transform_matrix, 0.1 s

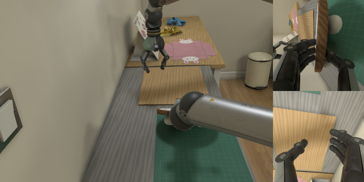R 658 -299 174, 1 1 -100, 98 22 1, 54, tips 0 -36 145, 23 35 146, 0 36 147, -23 35 146. L 540 11 118, -8 -86 -51, 6 50 -86, 12, tips 0 17 144, 23 -13 145, 0 -13 145, -23 -12 145. Base. Camera 599 802 617, 12 -88 -45, -99 -10 -7
right matrix: -0.219 0.976 0.009 0.658 0.976 0.218 0.007 -0.299 0.005 0.011 -1.000 0.174; gripper: 0.054; thumb: 0.000 -0.036 0.145; index: 0.023 0.035 0.146; middle: 0.000 0.036 0.147; ring: -0.023 0.035 0.146
left matrix: -0.995 0.056 -0.080 0.540 0.098 0.505 -0.858 0.011 -0.007 -0.861 -0.508 0.118; gripper: 0.012; thumb: 0.000 0.017 0.144; index: 0.023 -0.013 0.145; middle: 0.000 -0.013 0.145; ring: -0.023 -0.012 0.145
base: 0.000 0.000 0.000

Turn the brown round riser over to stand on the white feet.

right matrix: -0.219 0.976 0.009 0.659 0.976 0.219 0.007 -0.298 0.005 0.010 -1.000 0.173; middle: 0.000 0.036 0.146; ring: -0.023 0.036 0.146
left matrix: -0.995 0.046 -0.085 0.542 0.097 0.419 -0.903 0.027 -0.006 -0.907 -0.422 0.091; gripper: 0.000; thumb: 0.000 -0.004 0.133; index: 0.023 0.000 0.140; middle: 0.000 -0.001 0.140; ring: -0.023 0.000 0.140
